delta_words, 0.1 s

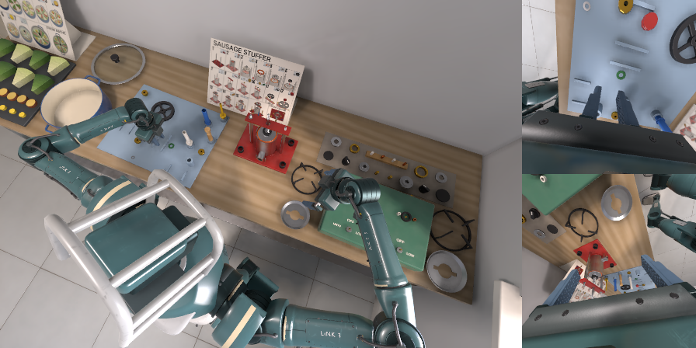R 189 755 241, -27 91 32, -61 10 -79, 110. L -408 945 511, 0 100 0, 37 0 93, 28. Base. Camera 1081, 2 93 36, 100 -2 0

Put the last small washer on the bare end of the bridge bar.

R right 0 tipaway 0 L left 48 down 23 near 7 tipaway 0 B500500500
